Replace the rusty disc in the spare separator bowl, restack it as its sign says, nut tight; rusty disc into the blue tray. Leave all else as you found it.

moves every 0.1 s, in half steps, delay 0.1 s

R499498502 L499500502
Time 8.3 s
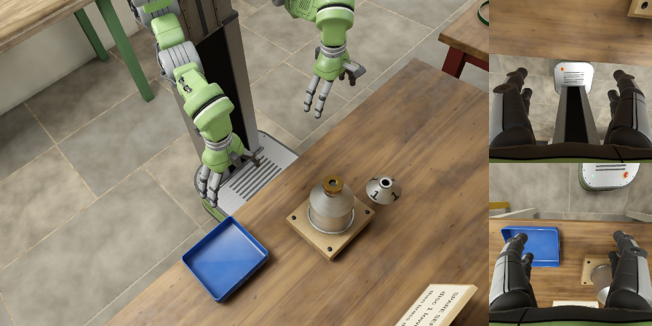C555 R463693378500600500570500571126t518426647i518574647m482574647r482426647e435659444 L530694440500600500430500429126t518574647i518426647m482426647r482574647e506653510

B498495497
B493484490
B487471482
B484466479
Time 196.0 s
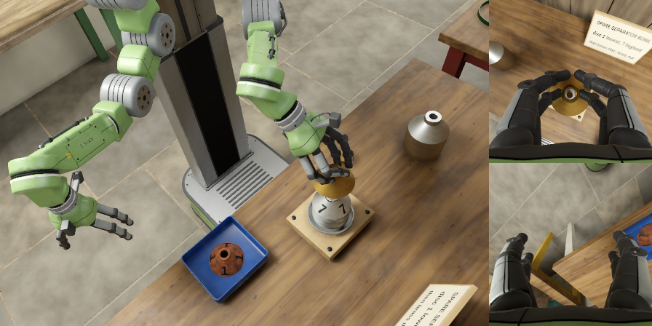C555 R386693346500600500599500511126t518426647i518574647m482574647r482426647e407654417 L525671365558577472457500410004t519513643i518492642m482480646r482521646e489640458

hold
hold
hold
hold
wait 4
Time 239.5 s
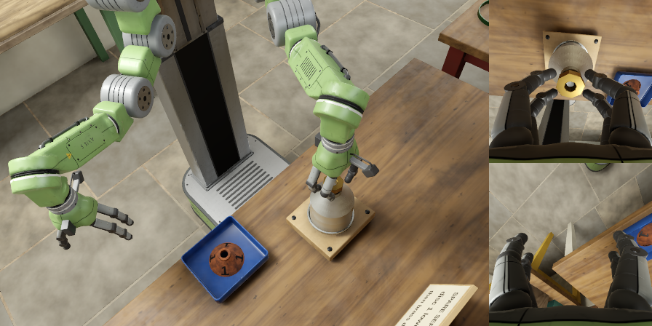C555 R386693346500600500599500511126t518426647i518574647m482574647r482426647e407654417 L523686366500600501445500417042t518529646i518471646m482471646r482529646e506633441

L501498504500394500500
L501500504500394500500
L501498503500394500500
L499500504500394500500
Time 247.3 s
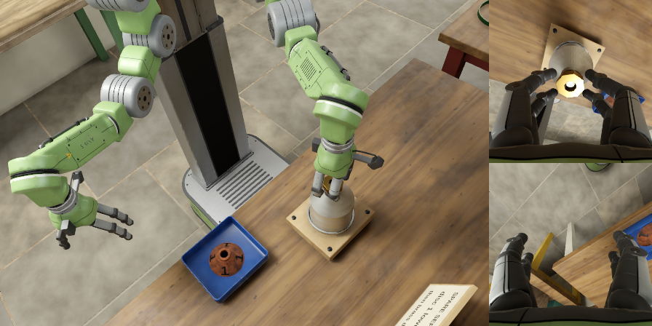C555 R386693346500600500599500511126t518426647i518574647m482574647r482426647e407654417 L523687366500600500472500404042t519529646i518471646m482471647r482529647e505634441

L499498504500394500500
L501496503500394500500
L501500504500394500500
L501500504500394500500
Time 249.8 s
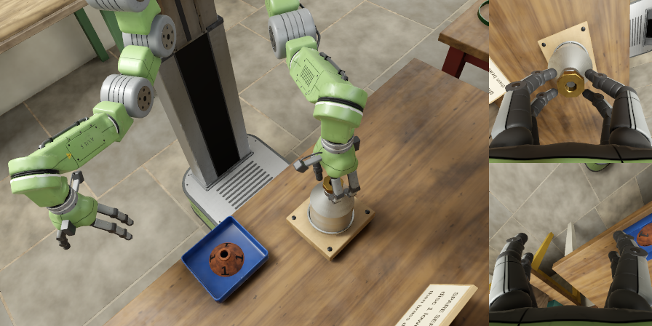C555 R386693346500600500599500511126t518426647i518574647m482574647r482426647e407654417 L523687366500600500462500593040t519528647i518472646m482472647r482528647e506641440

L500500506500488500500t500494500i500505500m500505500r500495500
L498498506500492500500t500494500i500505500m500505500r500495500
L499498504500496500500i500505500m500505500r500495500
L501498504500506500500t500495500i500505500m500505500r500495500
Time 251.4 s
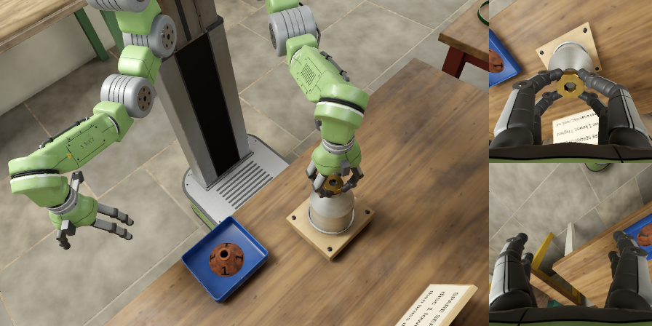C555 R386693346500600500599500511126t518426647i518574647m482574647r482426647e407654417 L523687366499600500600500510020t519517646i518481646m482481646r482518646e506638440

L499496504500604500500
L501496504500604500500
L501498504498604499500
L501498504498606499500
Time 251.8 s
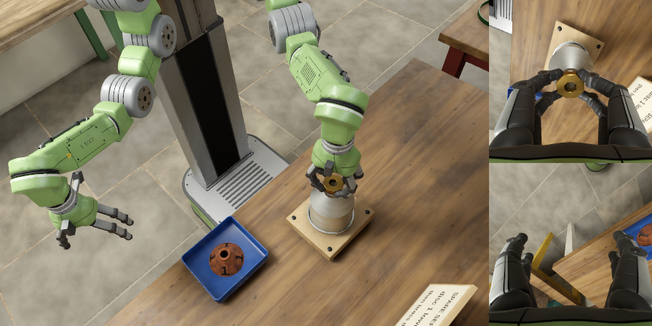C555 R386693346500600500599500511126t518426647i518574647m482574647r482426647e407654417 L523687366500600501578501438020t519517646i518481646m482481646r482518646e506637441

L501496504500606500500
L501496504500604500500
L501498504500604500500
L501498504500600500500
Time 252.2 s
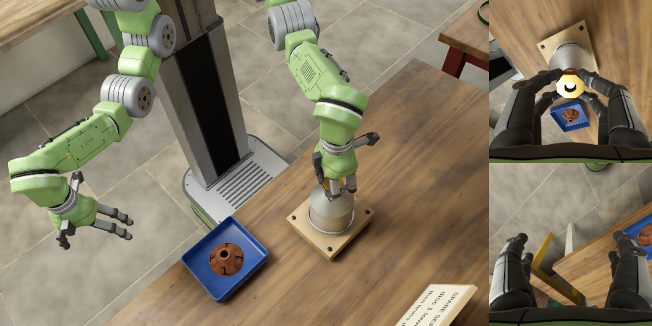C555 R386693346500600500599500511126t518426647i518574647m482574647r482426647e407654417 L523688366500600501512501401020t519517646i518481646m482481646r482518646e505634441

L501496504500580500500
L501496504500558500500
L501496504498540499500
L501496504498530499500
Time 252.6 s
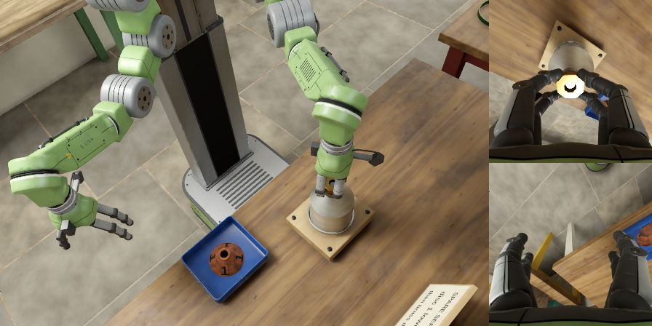C555 R386693346500600500599500511126t518426647i518574647m482574647r482426647e407654417 L523688366501600501460501408020t519517646i518481646m482482646r482518646e505633441

L501496504500526500500
L501496503500524500500
L501496503499524502500
L501496503500526500500
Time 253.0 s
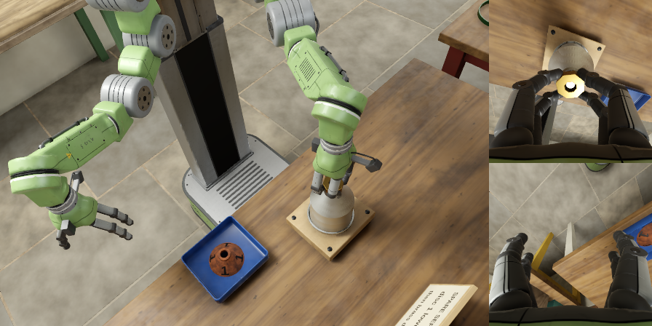C555 R386693346500600500599500511126t518426647i518574647m482574647r482426647e407654417 L523688366501600500445501417020t520517645i518481646m482483646r482518646e505633441

L501496503500528500500i501532484m501529485r501468484
L501496503498528499500
L501496503498528499500
L501496503500528500500
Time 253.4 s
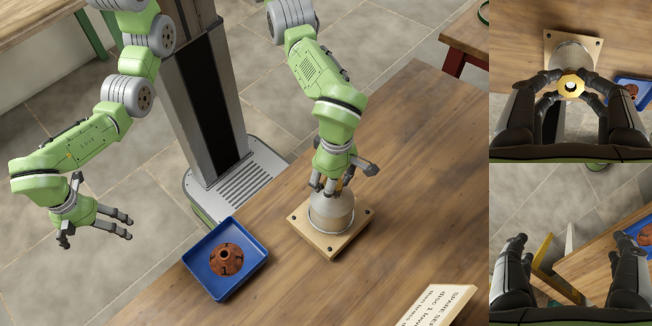C555 R386693346500600500599500511126t518426647i518574647m482574647r482426647e407654417 L523688366500600500432500427020t521516645i518481646m482483645r482519646e505632442

L501496503500528500500i501533484m501528486r501468484
L501496503500528500500t496481491i501533483m501528486r501468483
L501496503500530500500i501533483m501527486r501467483
L502496501500530500500i502533483m502527486r502467483
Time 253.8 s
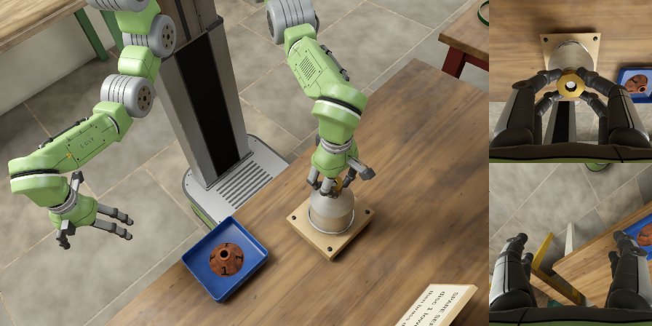C555 R386693346500600500599500511126t518426647i518574647m482574647r482426647e407654417 L523688366500600500421501439020t522516645i518480646m482484645r482519646e505631442

Li502533483m502527486r502467483
L502496501498512499500t496480490i500532484m500528485r500468484
hold
hold
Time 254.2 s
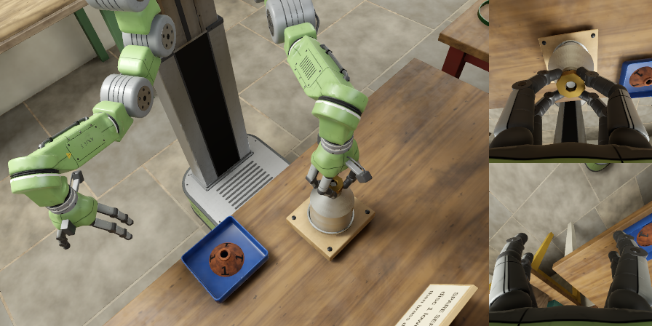C555 R386693346500600500599500511126t518426647i518574647m482574647r482426647e407654417 L523688366500600500416500445019t522516645i518480646m482484645r482519646e505631442

L500494500t497481491i500531485m500527486r500469485
Lt497492496i500518493m500514494r500482493
L502492501t497516502i500490501m500486502r500511501
Lt497531503i500470501m500465502r500531501
Lt497533502i500465500m500461501r500535500
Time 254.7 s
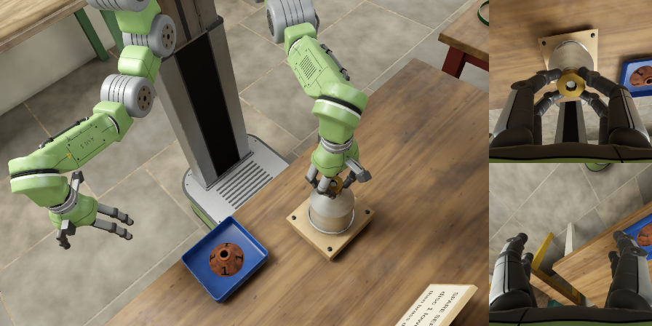C555 R386693346500600500599500511126t518426647i518574647m482574647r482426647e407654417 L523687366501600500415500447041t520529647i518472647m482473647r482528647e505631442

L499496504t498527499i500473499m500469498
L499480504t499512498i500489499m500488498r500511499
L498460506t499504499
L499434508m500502500
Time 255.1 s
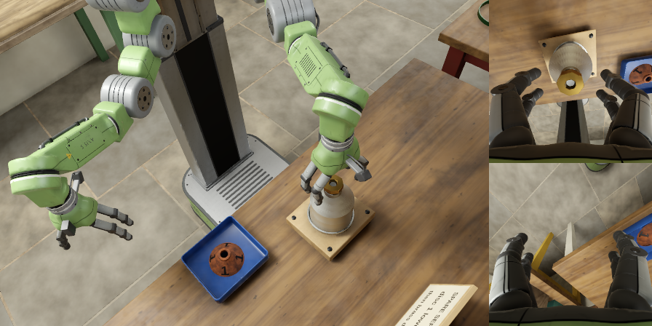C555 R386693346500600500599500511126t518426647i518574647m482574647r482426647e407654417 L523683366501600500414500448091t519554646i518447647m482445646r482554647e505629442

L496420518t500499500
L490424541
L485444569
L481470586
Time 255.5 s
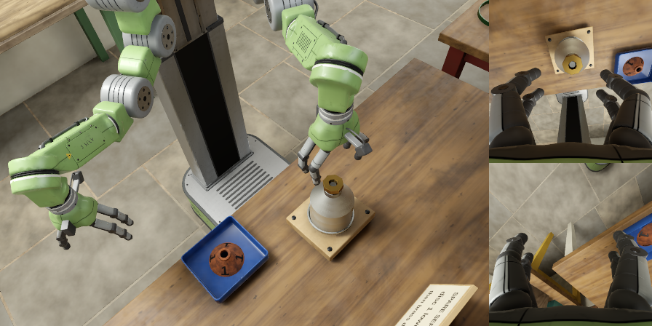C555 R386693346500600500599500511126t518426647i518574647m482574647r482426647e407654417 L521668373501600499414500449090t519553646i518447647m482447646r482553647e504625448

L481490593
L483500579
L486500559
L493502533
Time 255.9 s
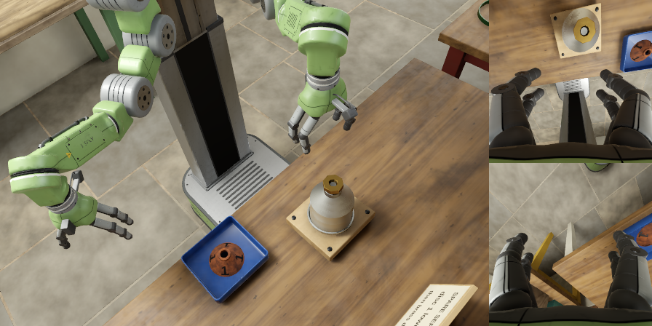C555 R386693346500600500599500511126t518426647i518574647m482574647r482426647e407654416 L517666389501600498414500449090t519553646i518447647m482447646r482553647e501628462

hold
hold
hold
hold
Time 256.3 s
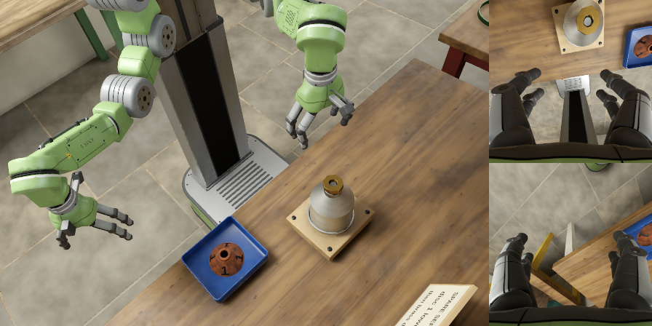C555 R386693346500600500599500511126t518426647i518574647m482574647r482426647e407654416 L517667390500600500414500448090t519553646i518447647m482447646r482553647e500628462

hold
hold
L501500504
hold
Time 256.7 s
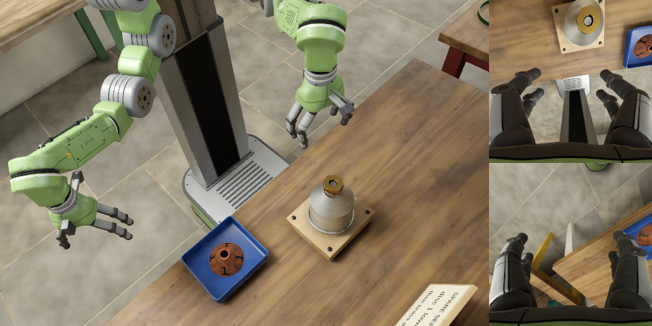C555 R386693346500600500599500511126t518426647i518574647m482574647r482426647e407654417 L517667391500600500414500448090t519553646i518447647m482447646r482553647e500628463

hold
hold
hold
hold
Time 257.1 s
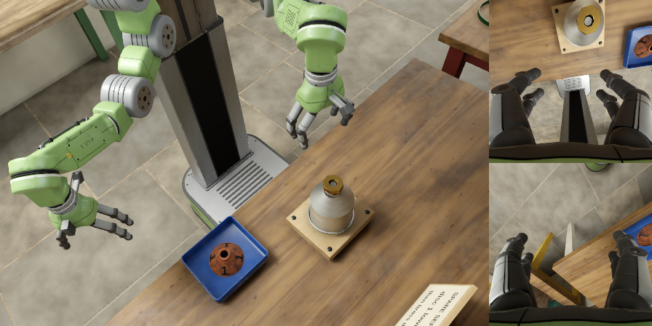C555 R386693346500600500599500511126t518426647i518574647m482574647r482426647e407654416 L517667391500600500414500448090t519553646i518447647m482447646r482553647e500628463

hold
hold
hold
hold
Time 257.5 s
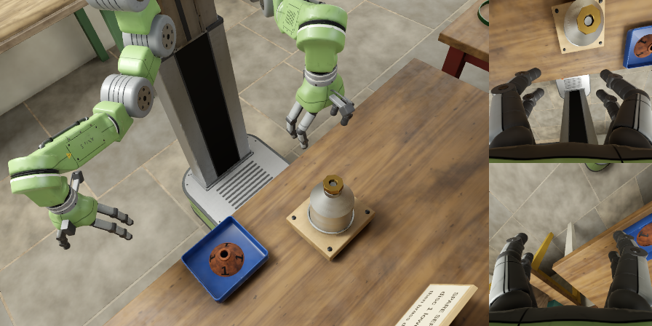C555 R386693346500600500599500511126t518426647i518574647m482574647r482426647e407654416 L517667391500600500414500448090t519553646i518447647m482447646r482553647e500628463

done
